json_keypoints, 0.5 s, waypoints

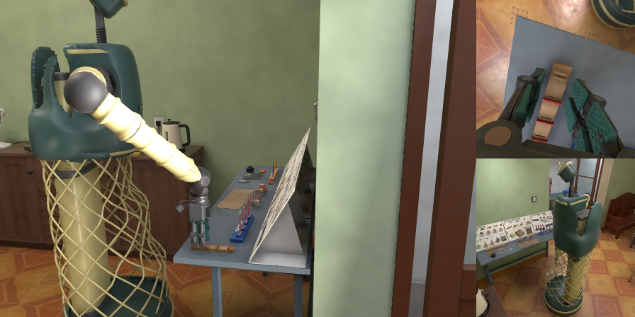R 524 -473 41, -1 1 -100, 16 99 0, 40. Base. Camera 745 -1822 675, -5 97 -24, 100 5 -2
{"arm": {"points": [525.4, -473.6, 161.1, 519.4, -502.5, 41.0, 529.3, -443.2, 41.2]}, "base": [0.0, 0.0, 0.000]}

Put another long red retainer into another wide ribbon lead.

{"arm": {"points": [525.4, -473.8, 154.3, 520.1, -502.3, 34.1, 530.1, -443.0, 34.6]}, "base": [0.1, 0.0, 0.000]}
